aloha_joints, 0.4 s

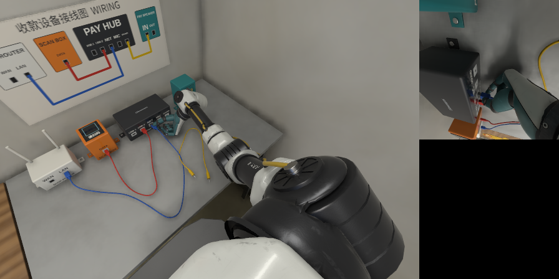R joints 33 20 62 59 -77 113, 614 -261 39, 56 82 -13, -8 -10 -99, 1, tips 16 35 125, 16 59 125, 6 45 65, -10 43 58, -22 41 52. Torso joints 387. Base. Head -43 52. Camera 54 -56 662, 44 -42 -79, -68 -74 1
[0.575, 0.348, 1.083, 1.022, -1.338, 1.965, 0.01, 0.016, 0.035, 0.125, 0.016, 0.059, 0.125, 0.006, 0.045, 0.065, -0.010, 0.043, 0.058, -0.022, 0.041, 0.052, 0.387, 0.000, 0.000, 0.000, -0.745, 0.901]

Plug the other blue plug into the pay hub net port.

[0.610, 0.355, 1.007, 1.084, -1.344, 1.941, 0.00, 0.018, 0.052, 0.119, 0.019, 0.041, 0.119, 0.006, 0.045, 0.063, -0.010, 0.043, 0.056, -0.022, 0.042, 0.052, 0.387, 0.000, 0.000, 0.000, -0.744, 0.901]
